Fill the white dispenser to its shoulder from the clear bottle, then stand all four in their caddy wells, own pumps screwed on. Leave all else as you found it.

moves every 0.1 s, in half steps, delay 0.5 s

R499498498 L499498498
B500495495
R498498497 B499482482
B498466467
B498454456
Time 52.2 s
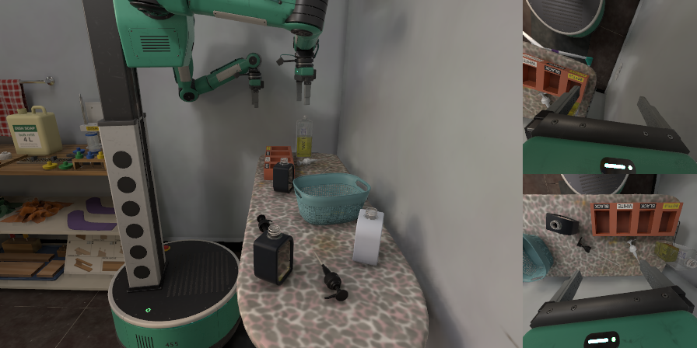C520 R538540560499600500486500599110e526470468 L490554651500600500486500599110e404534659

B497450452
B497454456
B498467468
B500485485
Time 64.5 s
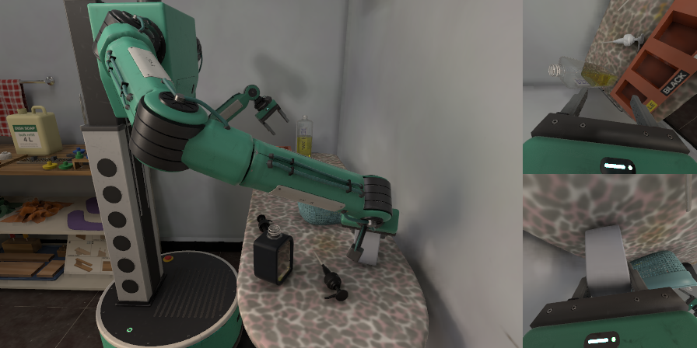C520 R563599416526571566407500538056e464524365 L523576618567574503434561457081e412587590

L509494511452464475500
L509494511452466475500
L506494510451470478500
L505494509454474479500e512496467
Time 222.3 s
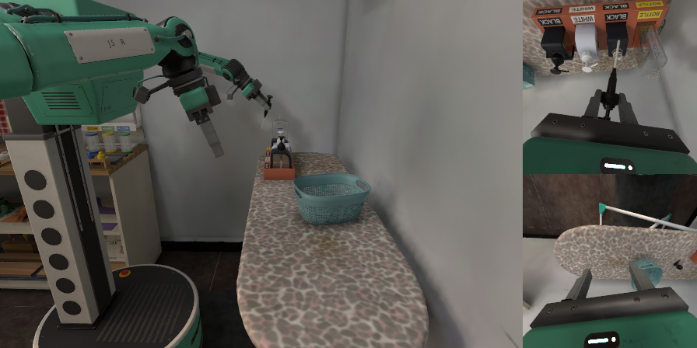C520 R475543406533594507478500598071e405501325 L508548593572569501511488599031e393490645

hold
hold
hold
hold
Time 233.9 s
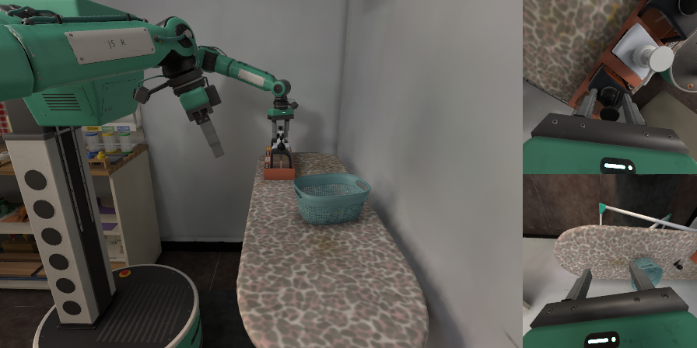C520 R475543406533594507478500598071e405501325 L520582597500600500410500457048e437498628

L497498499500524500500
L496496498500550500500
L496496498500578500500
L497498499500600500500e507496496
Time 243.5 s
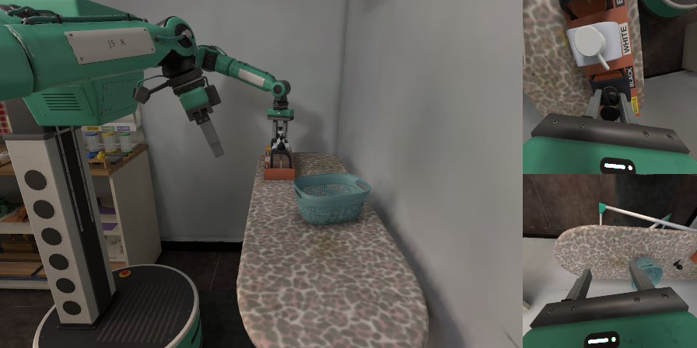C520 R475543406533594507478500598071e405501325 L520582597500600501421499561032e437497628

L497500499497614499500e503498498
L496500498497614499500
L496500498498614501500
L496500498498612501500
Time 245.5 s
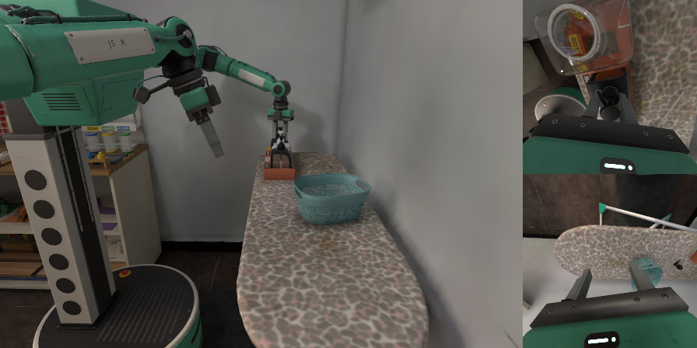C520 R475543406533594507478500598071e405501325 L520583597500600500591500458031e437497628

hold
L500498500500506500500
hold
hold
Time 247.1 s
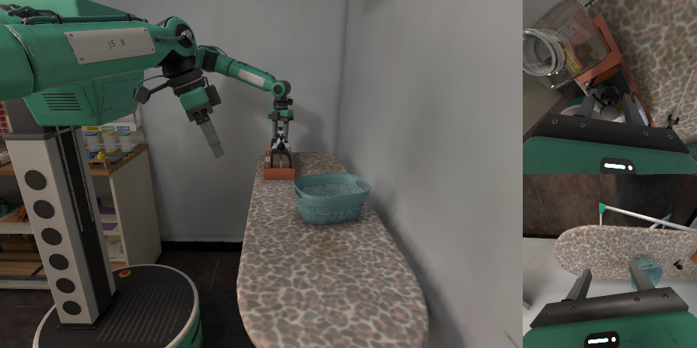C520 R475543406533594507478500598071e405501325 L521581597500600500574500433048e437496629

L545476397527494483500
L547494389526494482500
L545506390526494482500e588496414
L545518393524494481500e585502406
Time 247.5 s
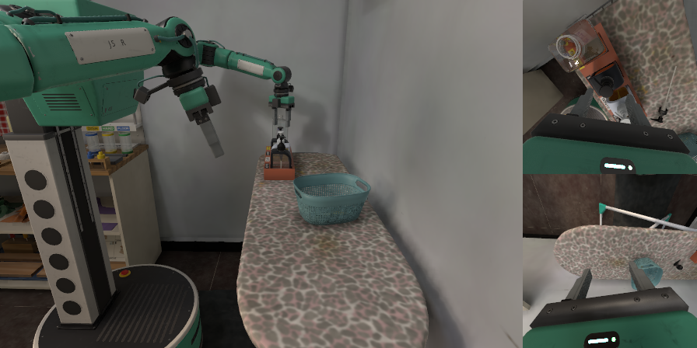C520 R475543406533594507478500598071e405501325 L522564593505600507575501434062e439490628

L546526395524494481500e584510395
L542542400524494481500
L541552402522496482500
L536568413520496483500
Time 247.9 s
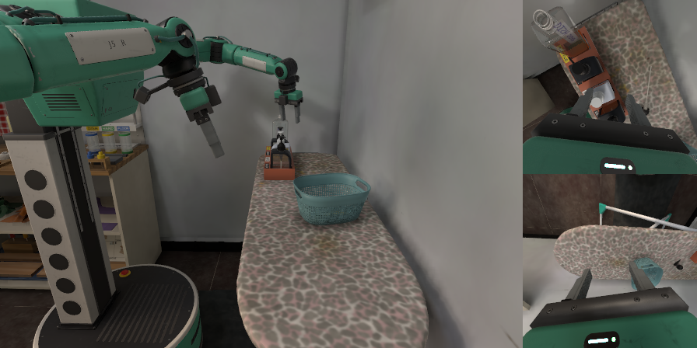C520 R476543405533594507478500598071e405501325 L532560572516595526579504438062e455488613

L530580426520496483500
L522592444517496485500
L517594462513498487500e517564412
L509578480509500492500e508552436
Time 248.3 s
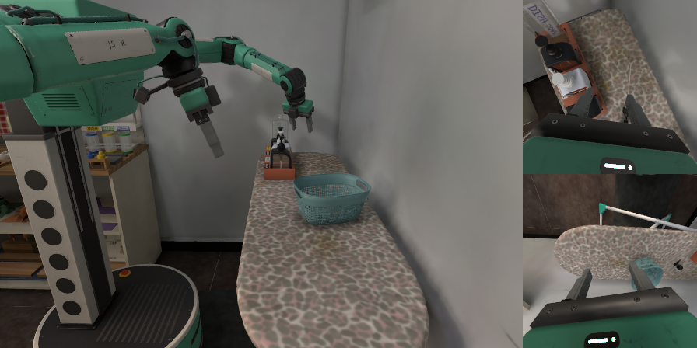C520 R475543405533594507478500598071e405501325 L542567550527586543582503443062e471492591

L502554492506500494500e503538458
L498528501
hold
hold
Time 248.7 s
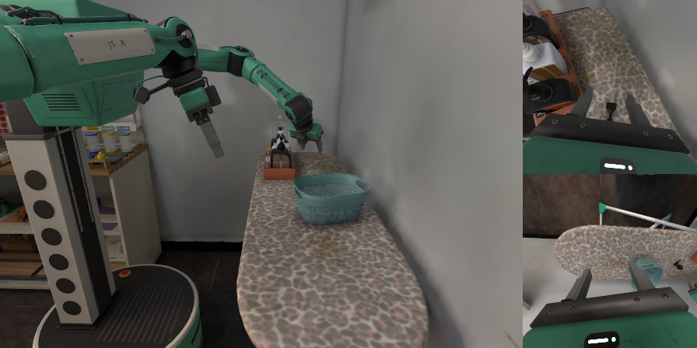C520 R475543405533594508478500598071e405501325 L548582536533577554584502445062e477502574

hold
hold
hold
hold
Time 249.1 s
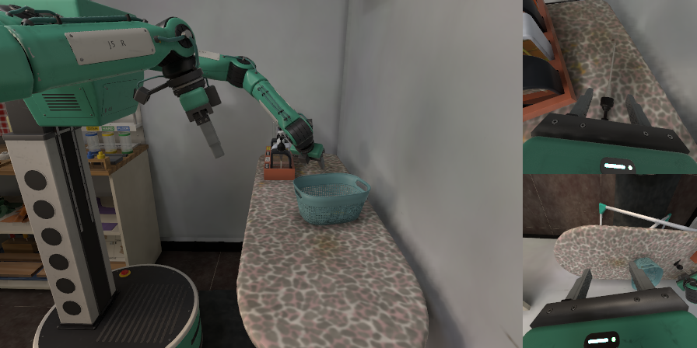C520 R475543405533594508478500598071e405501325 L550594533537573558584501446062e478510565

L499498505
hold
hold
hold
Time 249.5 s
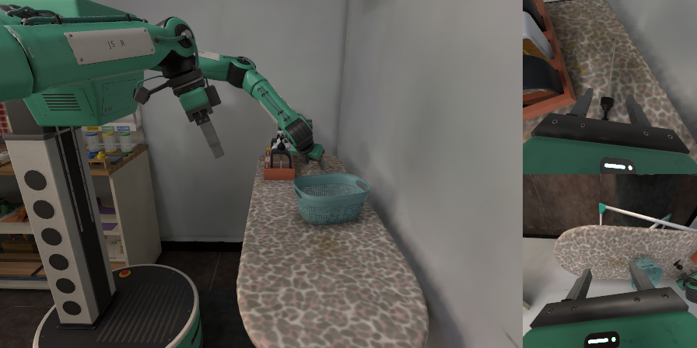C520 R475543405533594508478500598071e405501325 L550594533537573558584501446062e478510565

hold
hold
hold
hold
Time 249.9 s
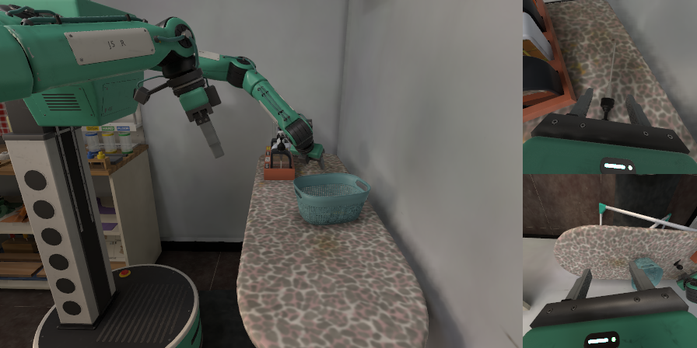C520 R475543405533594508478500598071e405501325 L550594533537573558584501446062e478510565

hold
L499510503
L502526503
L500548504497498499500
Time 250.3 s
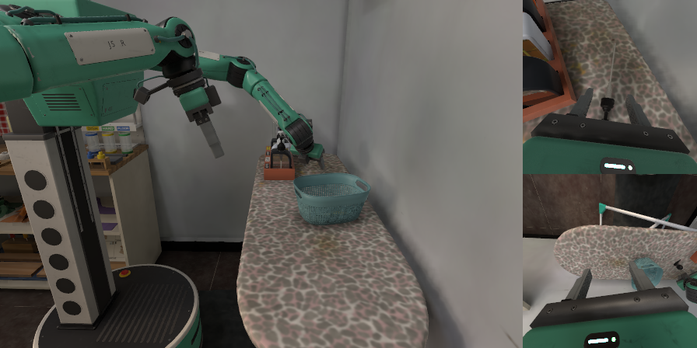C520 R475543405533594508478500598071e405501325 L550594533537573558584501446062e478510565

L499560503
L499558503
L498544501
L497524502
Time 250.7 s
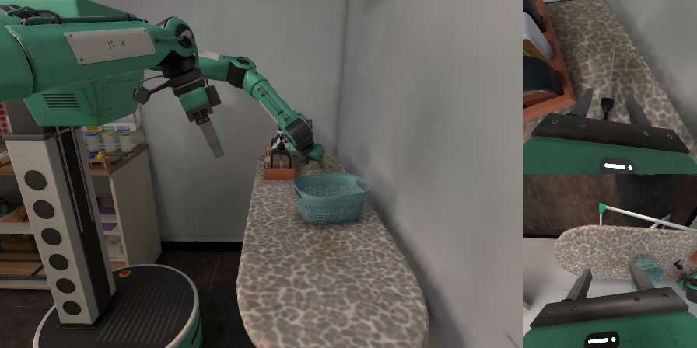C520 R475543405533594508478500598071e405501325 L550596533537573558584501446062e478512564

L497512502
hold
hold
L498498501500500500460
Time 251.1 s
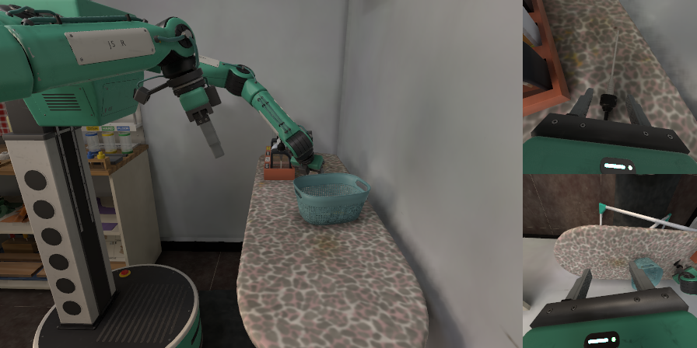C520 R475543405533594508478500598071e405501325 L551608534536573557585500447062e476519560

hold
hold
hold
hold
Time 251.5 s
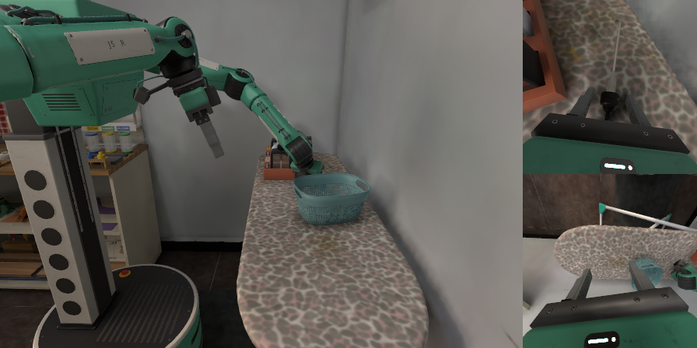C520 R475543405533594508478500598071e405501325 L551610534536573557585500447062e476521560

hold
hold
hold
hold
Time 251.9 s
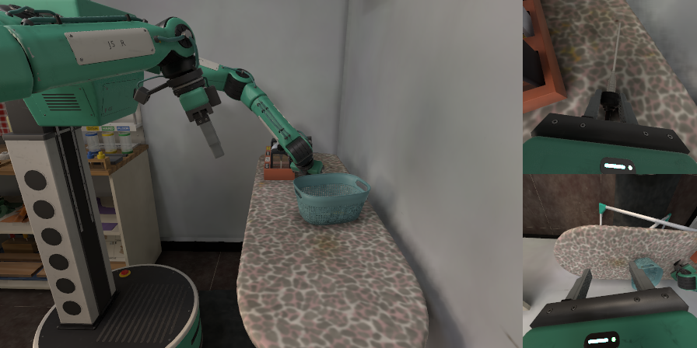C520 R475543405533594508478500598071e405501325 L550610534536573558585500447031e476521560

hold
L498486501
L498472501
L499446503499498498500e508464514
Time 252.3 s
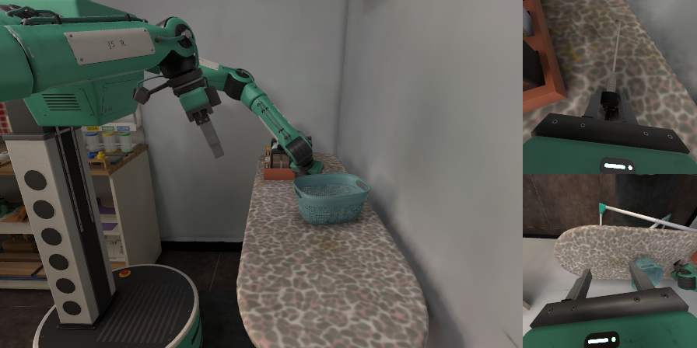C520 R475543405533594508478500598071e405501325 L551610534536573558585500447031e476521560

L499422505498496497500
L497400507494492494500
L494390509491488489500
L493384516487482487500e500434549
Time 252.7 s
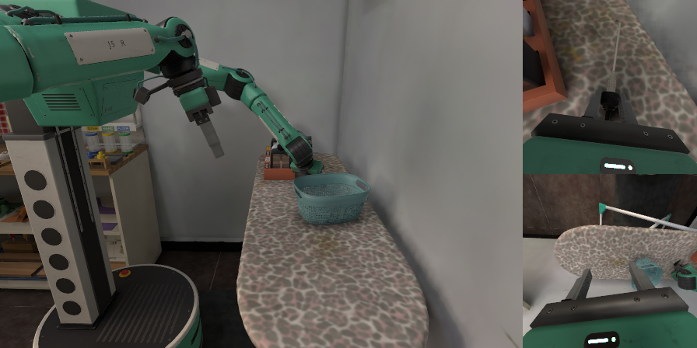C520 R475543405533594508478500598071e405501325 L550610534536573558585500447031e476520560

L489380521486480485500
L486382527484476482500
L481386535481474481500
L478390544478470479500
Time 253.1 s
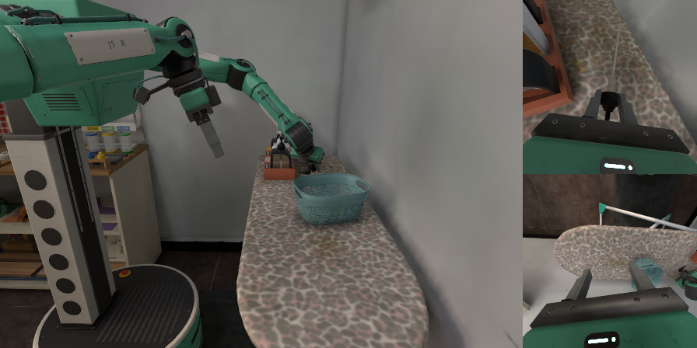C520 R475543405533594508478500598071e405501325 L550592534537574557586495450031e477507569

L475392551477468477500e469456575
L470398558475464475500e460458576
L467404565472460473500
L461414571469458472500
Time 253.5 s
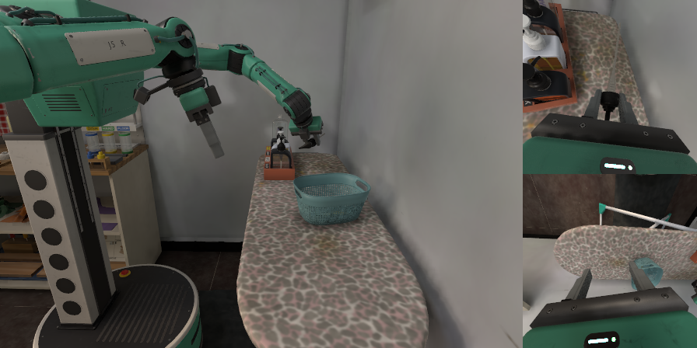C520 R475543405533594508478500598071e405502325 L548568538538575554591479465031e475494583

L460418576469456472500
L457428580467454473500
L457434580467454473500
L457442580466454474500e426496571
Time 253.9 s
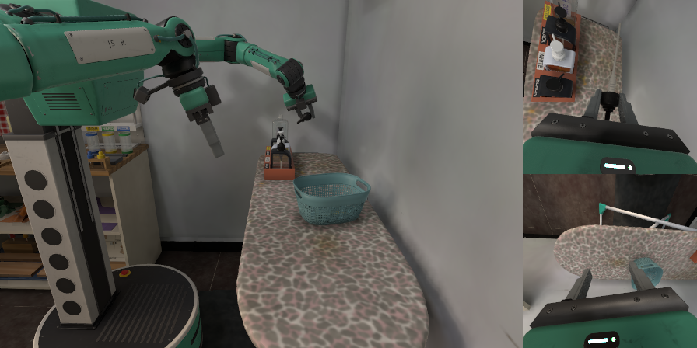C520 R475544405533594508478500598071e405502325 L542546549539578549591459492031e466486600

L456450581466452474500e423494566
L456458581464452475500
L455464579465452477500
L456466581466452479500
